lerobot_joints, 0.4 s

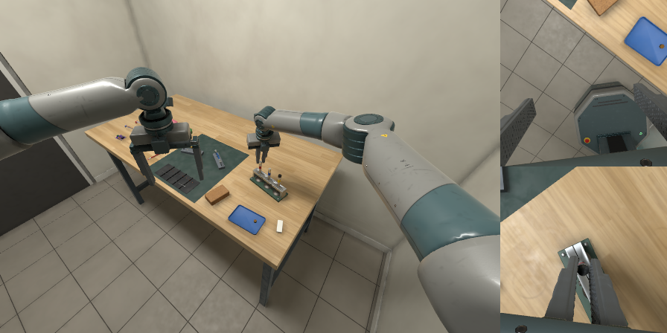R joints 84 19 -101 56 -99 64 -138, 834 -176 136, 26 0 -96, 0 -100 0, 15. L joints 93 32 -84 105 94 -96 73, 582 131 322, 0 0 -100, 0 -100 0, 128. Torso joints 809. Camera 139 -13 741, 73 -12 -67, -16 -99 0
{"right_j1.pos": 83.5, "right_j2.pos": 19.0, "right_j3.pos": -101.1, "right_j4.pos": 56.3, "right_j5.pos": -98.6, "right_j6.pos": 63.8, "right_j7.pos": -138.4, "right_grip.pos": 12, "left_j1.pos": 92.6, "left_j2.pos": 32.3, "left_j3.pos": -84.5, "left_j4.pos": 105.3, "left_j5.pos": 93.8, "left_j6.pos": -96.1, "left_j7.pos": 73.3, "left_grip.pos": 100, "t1.pos": 809.2}

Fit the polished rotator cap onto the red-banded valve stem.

{"right_j1.pos": 83.2, "right_j2.pos": 18.7, "right_j3.pos": -101.0, "right_j4.pos": 55.7, "right_j5.pos": -98.2, "right_j6.pos": 63.9, "right_j7.pos": -139.0, "right_grip.pos": 24, "left_j1.pos": 92.7, "left_j2.pos": 32.3, "left_j3.pos": -84.5, "left_j4.pos": 105.3, "left_j5.pos": 93.9, "left_j6.pos": -96.1, "left_j7.pos": 73.3, "left_grip.pos": 100, "t1.pos": 808.9}
